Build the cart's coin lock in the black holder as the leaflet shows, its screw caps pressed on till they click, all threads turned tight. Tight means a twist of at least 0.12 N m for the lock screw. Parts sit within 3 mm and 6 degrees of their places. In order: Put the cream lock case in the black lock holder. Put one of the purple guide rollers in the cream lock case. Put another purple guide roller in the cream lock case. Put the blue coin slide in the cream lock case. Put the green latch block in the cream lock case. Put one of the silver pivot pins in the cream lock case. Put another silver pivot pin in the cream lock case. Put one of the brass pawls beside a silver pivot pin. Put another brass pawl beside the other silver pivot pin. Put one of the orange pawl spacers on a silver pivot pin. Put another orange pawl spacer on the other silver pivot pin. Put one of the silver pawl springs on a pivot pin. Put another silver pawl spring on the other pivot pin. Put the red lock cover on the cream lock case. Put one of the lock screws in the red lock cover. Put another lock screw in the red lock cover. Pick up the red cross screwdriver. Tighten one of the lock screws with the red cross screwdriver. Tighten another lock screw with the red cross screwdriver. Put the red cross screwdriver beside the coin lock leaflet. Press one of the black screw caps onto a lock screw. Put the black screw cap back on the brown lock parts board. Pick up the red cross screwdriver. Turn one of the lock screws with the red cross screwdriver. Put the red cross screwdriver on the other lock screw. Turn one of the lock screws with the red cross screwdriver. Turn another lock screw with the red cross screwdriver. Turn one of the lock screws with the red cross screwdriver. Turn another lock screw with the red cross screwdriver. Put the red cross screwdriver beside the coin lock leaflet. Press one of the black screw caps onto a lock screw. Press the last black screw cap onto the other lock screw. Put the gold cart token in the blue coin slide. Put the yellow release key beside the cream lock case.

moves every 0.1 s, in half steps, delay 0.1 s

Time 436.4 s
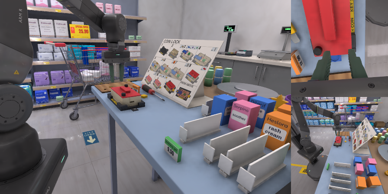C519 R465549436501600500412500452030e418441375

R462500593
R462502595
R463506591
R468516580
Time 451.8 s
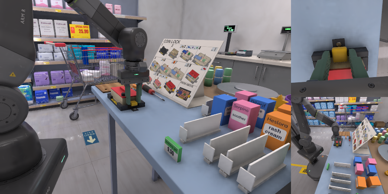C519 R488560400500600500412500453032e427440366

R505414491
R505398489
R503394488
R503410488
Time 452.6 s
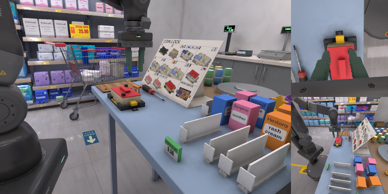C519 R489530397500600500412500453032e415437354

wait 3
R498500499
hold
R500500500
R500500500
hold
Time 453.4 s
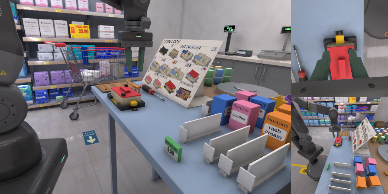C519 R489531398500600500412500453032e415437355

hold
hold
hold
hold
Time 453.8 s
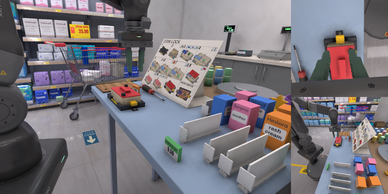C519 R489531398500600500412500453032e415437355

hold
hold
hold
hold
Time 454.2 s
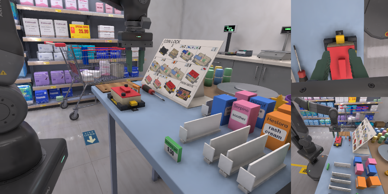C519 R489531398500600500412500453032e415437355

done
